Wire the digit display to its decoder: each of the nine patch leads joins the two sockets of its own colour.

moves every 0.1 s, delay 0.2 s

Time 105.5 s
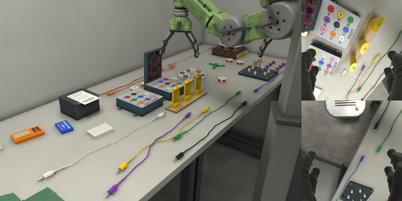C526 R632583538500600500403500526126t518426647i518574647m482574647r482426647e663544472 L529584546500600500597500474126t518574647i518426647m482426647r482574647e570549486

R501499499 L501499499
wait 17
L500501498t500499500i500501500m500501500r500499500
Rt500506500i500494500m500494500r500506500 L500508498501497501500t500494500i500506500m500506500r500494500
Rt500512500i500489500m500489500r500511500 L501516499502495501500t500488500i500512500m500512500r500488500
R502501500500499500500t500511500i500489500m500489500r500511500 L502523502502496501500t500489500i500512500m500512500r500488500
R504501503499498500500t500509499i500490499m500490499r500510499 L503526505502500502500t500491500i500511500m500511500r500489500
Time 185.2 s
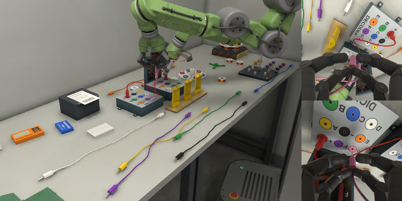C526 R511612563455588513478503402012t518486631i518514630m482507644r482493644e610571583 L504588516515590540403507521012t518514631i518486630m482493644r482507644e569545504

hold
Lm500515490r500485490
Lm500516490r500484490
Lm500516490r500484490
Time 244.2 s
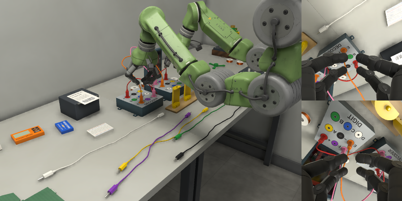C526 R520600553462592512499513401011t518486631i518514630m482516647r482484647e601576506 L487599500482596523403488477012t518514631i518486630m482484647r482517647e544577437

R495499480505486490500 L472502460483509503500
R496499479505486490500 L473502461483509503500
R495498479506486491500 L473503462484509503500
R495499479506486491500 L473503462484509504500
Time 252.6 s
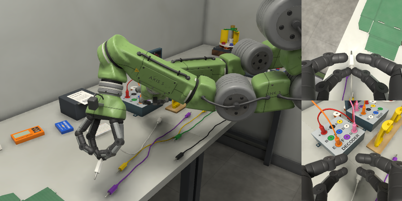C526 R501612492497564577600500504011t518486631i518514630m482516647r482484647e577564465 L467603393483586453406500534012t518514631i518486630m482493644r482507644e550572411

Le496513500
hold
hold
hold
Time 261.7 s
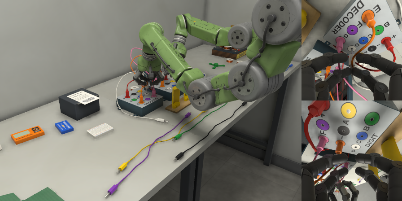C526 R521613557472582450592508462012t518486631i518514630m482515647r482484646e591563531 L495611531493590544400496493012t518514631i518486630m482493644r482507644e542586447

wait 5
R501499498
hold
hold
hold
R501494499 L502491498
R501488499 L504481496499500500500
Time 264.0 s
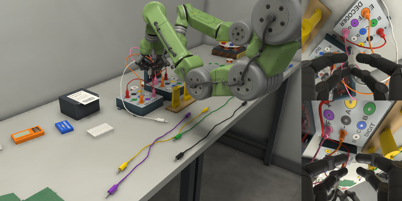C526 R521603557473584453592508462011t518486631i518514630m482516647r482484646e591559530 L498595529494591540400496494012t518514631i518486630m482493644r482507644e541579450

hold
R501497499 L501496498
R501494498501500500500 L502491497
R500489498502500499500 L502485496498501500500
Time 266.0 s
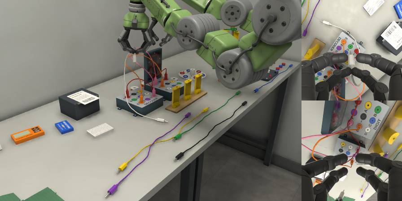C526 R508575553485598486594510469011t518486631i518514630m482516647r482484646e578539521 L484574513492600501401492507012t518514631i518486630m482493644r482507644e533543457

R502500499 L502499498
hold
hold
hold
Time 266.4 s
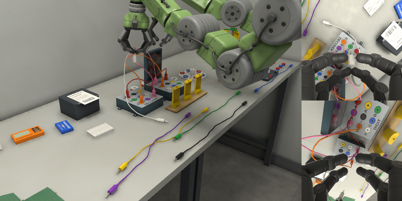C526 R508575553485598486594510469011t518486631i518514630m482516647r482484646e578539521 L484574513492600501401492507012t518514631i518486630m482493644r482507644e533543457

L501500499 B500501500
B500508500
B500520500
R499499497 B500534501
B499545502
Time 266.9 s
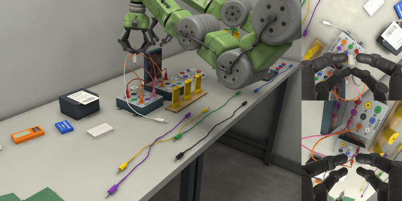C526 R507575552484598485594510469011t518486631i518514630m482516647r482484646e576539518 L483574512492600500401492507012t518514631i518486630m482493644r482507644e530543454

B499552502
R499499495501500500500 B499554501
R502499500 B499550501
B499542501
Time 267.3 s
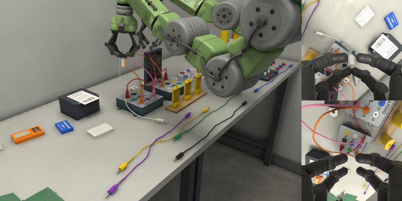C526 R495575538485598486595510469011t518486631i518514630m482516647r482484646e565539506 L471574498492600501401492506012t518514631i518486630m482493644r482507644e520543441

B500530501
B500516500
hold
hold
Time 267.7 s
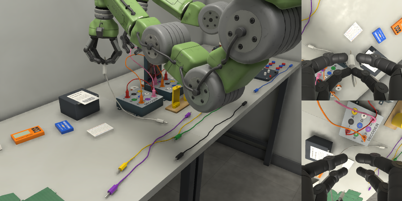C526 R481575522485598486595510469011t518486631i518514630m482516647r482484646e553539491 L458574481492600501400492506012t518514631i518486630m482493644r482507644e508543426

hold
hold
hold
R499499496
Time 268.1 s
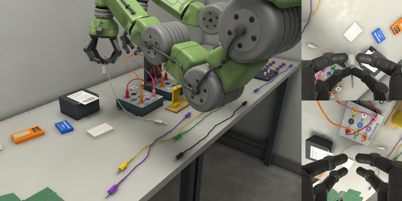C526 R482575523484598486595511469011t518486631i518514630m482516647r482484646e553539491 L459574483492600501401492506012t518514631i518486630m482493644r482507644e508543426

hold
hold
hold
hold
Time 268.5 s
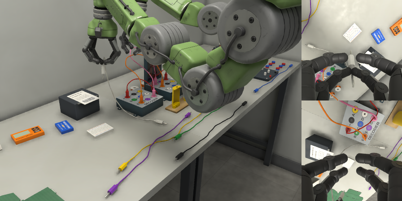C526 R481575522485598486595511469011t518486631i518514630m482516647r482484646e553539491 L458574482492600501401492506012t518514631i518486630m482493644r482507644e508543426

hold
hold
R501502499504499499500 L498502492498501500500
R502506500509498498500 L496506484497503500500
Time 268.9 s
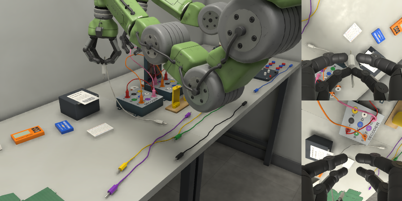C526 R482575523484598486595511469011t518486631i518514630m482516647r482484646e553539491 L458574482492600501401492506012t518514631i518486630m482493644r482507644e508543426

R503510501513497496500 L494509477495504501500
R503512502516496495500 L492511472494505501500
R504513501518496495500 L491513470493505501500
R504514499518497496500 L492514470493505501500e503503489
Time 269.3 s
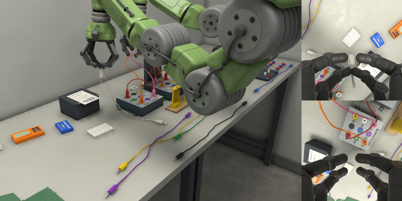C526 R482579524489599500596510474011t518486631i518514630m482516647r482484646e552542486 L456577475491599496401491511012t518514631i518486630m482493644r482507644e508544422

R506513497518498496500 L495516468493505502500e506507487
R508512494518498497500 L498518466493504503500e510511484
R510511489519499498500e503514488 L500521465493504504500e512518482
R512510486519500498500e507506486 L502522463494504505500e514525481
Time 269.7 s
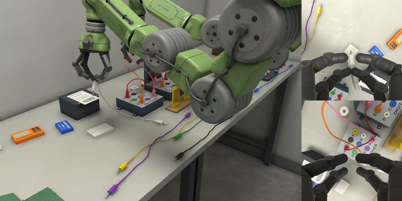C526 R484585524495597526598510481011t518486631i518514630m482516647r482484646e555551476 L452584461488598486402491520012t518514631i518486630m482493644r482507644e511547415

R514510484519500499500e508503486 L503523462494504505500e516528479
R514510483519500499500e511503486 L504524462494504505500e516529480
R515511483519500499500e509501487 L504523462493504504500e515530480
R516513483518500498500e510500488 L504520460493504503500e515526480
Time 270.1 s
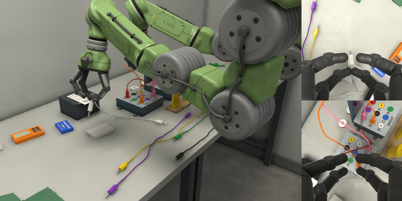C526 R489589519498586551598511484011t518486631i518514630m482516647r482484646e563555465 L452594445480596479405486527012t518514631i518486630m482493644r482507644e518559405

R519512484516500497500e509499490 L504515457492504501500e514521480
R522513484514500496500e509500492 L505510455491505499500e512517481
R524514483512499495500 L505506453491506497500e511513482
R523514482510500494500 L504502451491506496500e509510483
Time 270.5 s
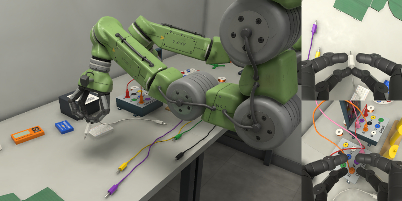C526 R494593513502573569598511486011t518486631i518514630m482516647r482484646e569556458 L453601429475593472407485533012t518514631i518486630m482493644r482507644e523567398

R517513478508501494500e504505495 L501500450491505496500e507508485
R509512474507501495500 L495500451492504496500e504505487
R498512467506500496500 L488500452494503497500
R488511462505500497500 L482500453496502499500
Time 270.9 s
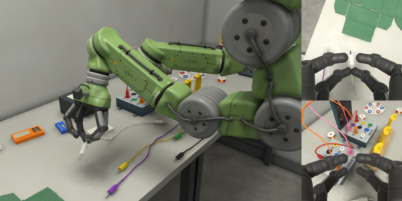C526 R503598505507561579599505488011t518486631i518514630m482516647r482484646e576558453 L454603408476590463410494543012t518514631i518486630m482493644r482507644e528573390

R481509458504500498500 L478499453497502500500
R479509457503500499500 L477499454
R479508457503500499500 L478498456498501501500
R480509459503500500500 L480498460
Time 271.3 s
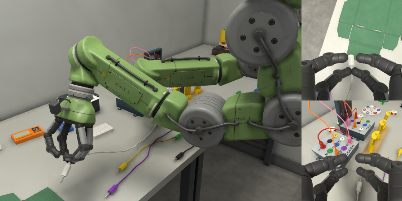C526 R497604487510553584599501488011t518486631i518514630m482516647r482484646e565559444 L444603384477588458412500547012t518514631i518486630m482493644r482507644e526575385

R484510467502499500500 L486498472498501501500
R489511476 L494498487
R494513486500500500500 L504498505
R498513494 L510498516
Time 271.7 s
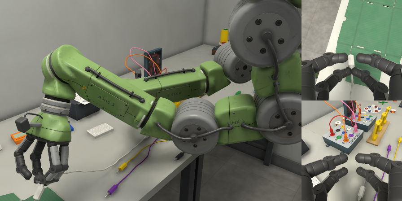C526 R489607472510549587599500488011t518486631i518514630m482516647r482484646e556559437 L437603370477587457412500547012t518514631i518486630m482493644r482507644e522576382

R501508498 L508499513
L504499505
hold
hold
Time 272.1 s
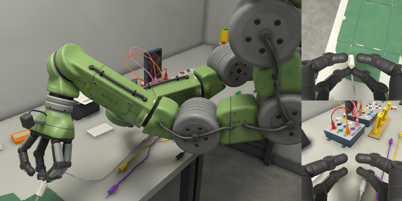C526 R487612468511548587599500488011t518486631i518514630m482516647r482484646e552560434 L438603374476586456412500548012t518514631i518486630m482493644r482507644e524576383

hold
hold
R501499501 L502498501
L502498502
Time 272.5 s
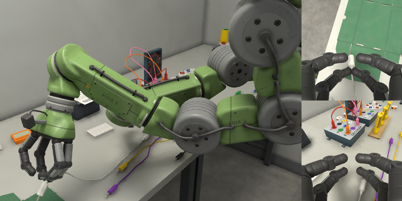C526 R487612468510549587599500488011t518486631i518514630m482516647r482484646e552561435 L438603374476587456412500548012t518514631i518486630m482493644r482507644e524576383

R501499501
Re507528503 L501499500
Re507527502
Re507527502
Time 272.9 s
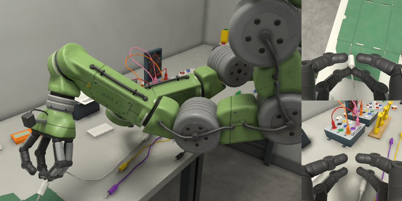C526 R487612468510549587599500488011t518486631i518514630m482516647r482484646e552561435 L439603374476587456412500548012t518514631i518486630m482493644r482507644e524576383

Re507527502
Re507527502
Re507527502
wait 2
R504504497e502507499
R506511493500499500500
R508518489
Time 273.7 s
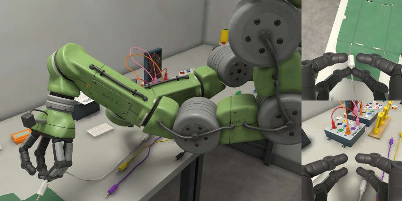C526 R487612468510549587599500488011t518486631i518514630m482516647r482484646e552561435 L439603374476587456412500548012t518514631i518486630m482493644r482507644e523576383

R510521487
R510522488
R508521489
R506518491500499500500
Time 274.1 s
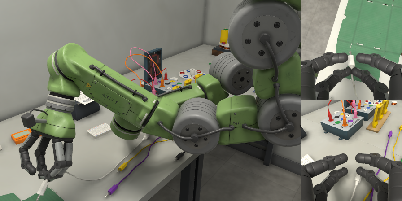C526 R491622463510548587599500489011t518486631i518514630m482516647r482484646e554566432 L439603374476587456412500548012t518514631i518486630m482493644r482507644e523577383

R504515494
R503513496
R502511498
R501506499
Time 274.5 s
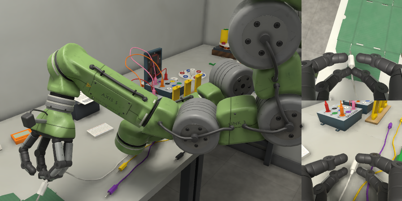C526 R492629460509548587599500490011t518486631i518514630m482516647r482484646e554569430 L439603374476587456412500548012t518514631i518486630m482493644r482507644e523577383

hold
hold
hold
Rm500490499r500510499
Rm500483494r500517494
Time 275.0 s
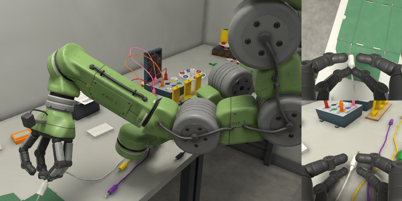C526 R492631459509548587599500490011t518486631i518514630m482516647r482484646e553570430 L439603374476587456412500548012t518514631i518486630m482493644r482507644e523577383

hold
Rm500490494
Rm500491496
hold
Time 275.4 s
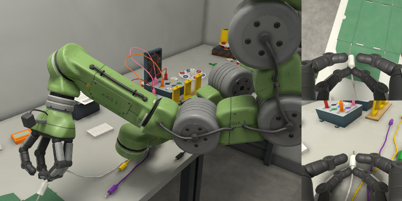C526 R492631459509548587599500490012t518486631i518514630m482508644r482493644e553570430 L439603374476587456412500548012t518514631i518486630m482493644r482507644e523577383

hold
hold
hold
hold
R501492501496501502500e506503505
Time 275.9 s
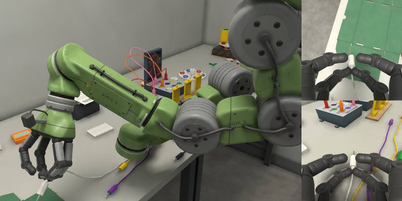C526 R492631459509548587599500490012t518486631i518514630m482508644r482493644e553570430 L439603374476587456412500548012t518514631i518486630m482493644r482507644e523577383

R501484503491501503500 L502499502
R501476511487500502500 L505499511501500500500
R499471521485497500500 L509499522503499500500
R497469530485494498500 L512498533505499500500
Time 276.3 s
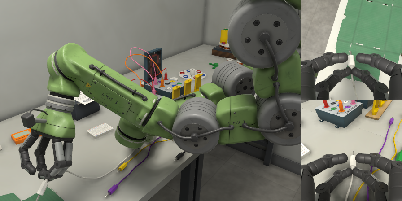C526 R492627460508556582599501489012t518486631i518514630m482508644r482493644e556571432 L439603375476587456412500548012t518514631i518486630m482493644r482507644e523576383

R495470535485492496500 L514498540506499500500
R493470537485491496500 L515498543507498499500
R492470539486490495500 L516499545508498499500
R493471539486489495500 L516499546508498499500
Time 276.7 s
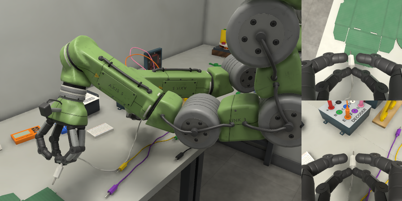C526 R490615473503574567600497499012t518486631i518514630m482508644r482493644e563568442 L444603390477590462411497546012t518514631i518486630m482493644r482507644e525575386

R493470539486489495500 L516499546508498499500
R493471539485490495500 L516498546508498499500
R494472539485491496500 L516498546508498499500
R500475539487493498500 L513496546509498500500
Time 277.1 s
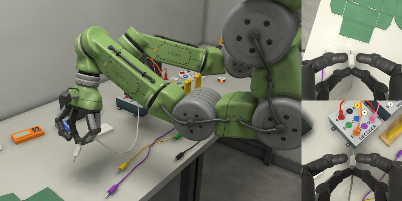C526 R486602490500587550598491516012t518486631i518514630m482508644r482493644e563561453 L451603410479594472410493543012t518514631i518486630m482493644r482507644e525573390

R509479538489497500500 L511494545511497501500
R520484538491503503500 L508491543514496502500e493501511
R530488538494509506500 L505488542515495503500e496498510
R538493538496514507500e512503509 L502485542517495503500e494499509
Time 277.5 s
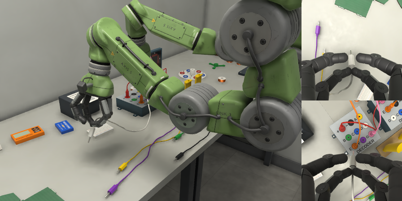C526 R489592508498595531597494524012t518486631i518514630m482508644r482493644e562552467 L456601433480597487408485536012t518514631i518486630m482493644r482507644e523572396

R542495538496516508500 L500484542518494504500
R543496537496516509500 L499485541518494504500
R542496537496517508500 L499485542518494505500
R542497537496517508500 L499485542518494505500
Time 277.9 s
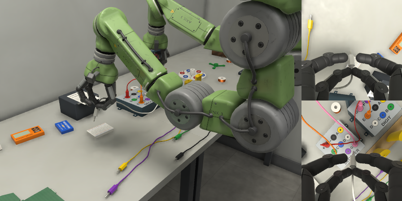C526 R503590522493596526600506505012t518486631i518514630m482508644r482493644e571555472 L456596450476597507406475525012t518514631i518486630m482493644r482507644e522573400

R542497537497517508500 L498485542518494505500
R542496536497517508500 L498485543519494505500
R542496535496516508500 L499486543519494505500
R541497534496515507500 L501487541517494504500
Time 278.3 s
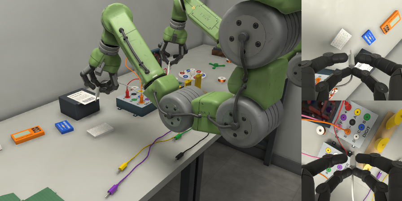C526 R524589540485596523595520476012t518486631i518514630m482508644r482493644e584560478 L455588472467589532407464506012t518514631i518486630m482493644r482507644e518580407

R538498534495514507500 L503488540516494503500
R532499531492511506500 L509493535512495500500
R526502528490507504500 L517499529507496497500
R518505525487502503500 L526506522502497493500
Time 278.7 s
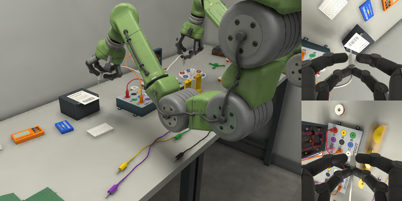C526 R538588553480596519586527457012t518486631i518514630m482508644r482493644e590561482 L457584488461580546408461491012t518514631i518486630m482493644r482507644e518582412

R512506522484498502500 L533510517498498489500
R509506520483496502500e495486543 L536513515495498487500e502495507
R507507519483495502500e495485544 L537513515494498487500e505491513
R503507515484496502500e495483539 L537513517495498488500e505492514
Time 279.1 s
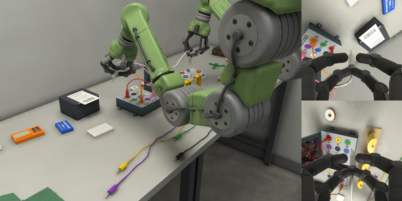C526 R545590564476597498585520451012t518486631i518514630m482508644r482493644e591555496 L469587497470584545405473486012t518514631i518486630m482493644r482507644e521582417

R497507509485497502500 L535513520496498489500e506494515
R487509498488498502500 L531515525498499492500e506495517
R476510487491499502500 L527514532500499495500
R468513478493500502500 L524515537502498497500
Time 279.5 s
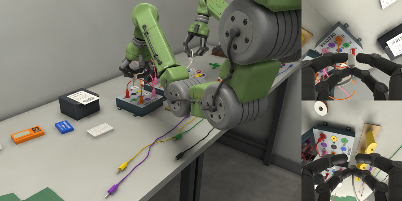C526 R544595569473592471587510452012t518486631i518514630m482508644r482493644e588547515 L486595508484591537402489484012t518514631i518486630m482493644r482507644e525578425

R464515475495501502500 L520515539504498498500
R467519478497501502500 L515518535504499499500
R474521483498500502500 L510521528503499500500
R481524490499500501500e490521500 L505524520e502500506
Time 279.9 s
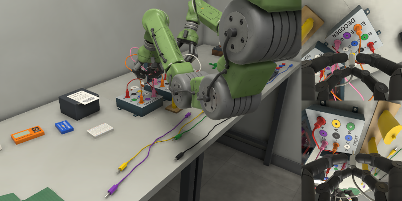C526 R531601561471589464587508451012t518486631i518514630m482508644r482493644e583551514 L495601523486591539402493482012t518514631i518486630m482493644r482507644e527577431

R486524495 L501524513
R493515497 L499515506
R498503498
L500499498
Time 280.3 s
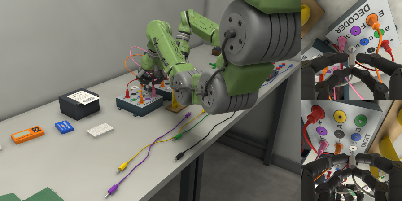C526 R523612557471588462587508451012t518486631i518514630m482508644r482493644e578560513 L497612531486591540402493481012t518514631i518486630m482493644r482507644e529577435

hold
hold
hold
R500499498 L499500498
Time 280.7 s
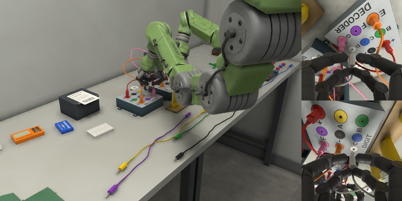C526 R523612557470588462587508451012t518486631i518514630m482508644r482493644e578561513 L497611531486590541402493481012t518514631i518486630m482493644r482507644e529577435

R500499497 L498500497
hold
hold
hold
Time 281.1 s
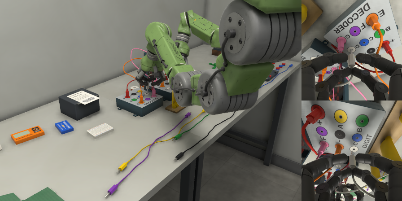C526 R523612557470588462587508451012t518486631i518514630m482508644r482493644e579561512 L496612531486590541402493481012t518514631i518486630m482493644r482507644e528577435

R500489497499502498500 L500488499502500499500
R499479496498505496500 L500475499505500499500
R499470495498509494500 L499464496506500498500
R500467494499511492500 L497459492506500497500
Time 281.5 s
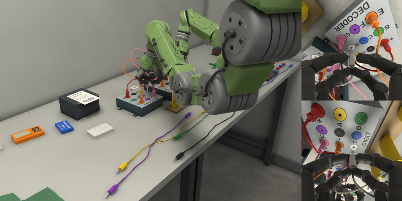C526 R523609557471588462586506449012t518486631i518514630m482508644r482493644e578560512 L496608531486589543402494481012t518514631i518486630m482493644r482507644e528577435

R501472494499513492500 L495464487503500496500
R503481494499515492500 L493473481500500496500
R504490495499517492500 L490480476499500496500
R504494495500518493500e502502492 L489485472497500495500e494497496
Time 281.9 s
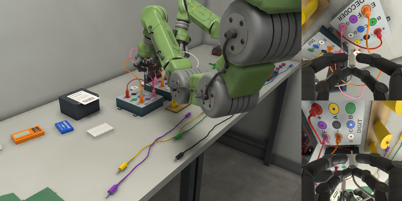C526 R523597555474590465575496434012t518486631i518514630m482508644r482493644e577554511 L495593527490587548402500480012t518514631i518486630m482493644r482507644e526575433

R503497494501518494500e502504492 L488488470496500495500
R503496494501518494500e502501491 L487488470496500495500e493495496
R503496494501518493500 L487488469496500495500
R503497494500517493500 L486490469495500495500
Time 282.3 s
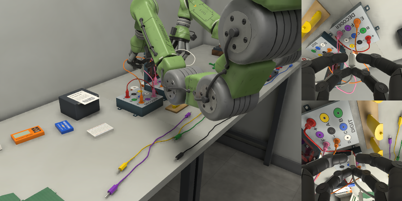C526 R524595554475593472554490416012t518486631i518514630m482508644r482493644e579555507 L490587516496589545402505480012t518514631i518486630m482493644r482507644e522573430

R502497495500517493500 L484493469495500495500
R502498495500517492500 L482496468496500495500
R502498494499517491500 L479499467496500496500
R502498494499517491500 L478501467496500496500
